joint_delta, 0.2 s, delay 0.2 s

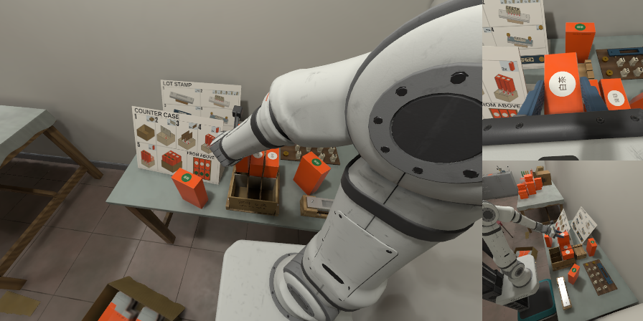R joints -43 3 140 -97 37 127, 471 196 293, 81 -7 -59, -5 -100 6, 50. Torso joints 485. Base. Camera -1 156 750, 62 5 -78, 8 -100 0

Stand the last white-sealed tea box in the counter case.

R492514500488508526491 B500500500
